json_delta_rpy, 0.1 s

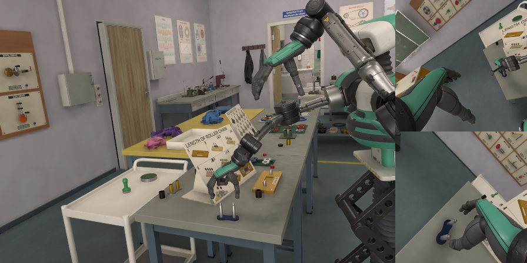R 578 79 96, 1 0 -100, 100 -8 1, 77, tips 15 1 124, 24 93 126, 6 93 125, -10 40 66, -21 39 60. L 387 279 487, 0 0 -100, -100 0 0, 96, tips 15 12 123, 21 -106 124, 4 -106 125, -13 -107 122, -28 -104 102. Base. Camera 455 1129 584, 19 -96 -22, -98 -17 -9

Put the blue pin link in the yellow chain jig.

{"right": {"position": {"x": -1.5, "y": 0.5, "z": -3.8}, "rotation": {"roll": 0.0, "pitch": 0.0, "yaw": -0.2}, "grip": 0.79, "thumb": {"thumb_x": -0.1, "thumb_y": 2.2, "thumb_z": 0.0}, "middle": {"middle_x": 0.5, "middle_y": -1.6, "middle_z": 0.0}}}
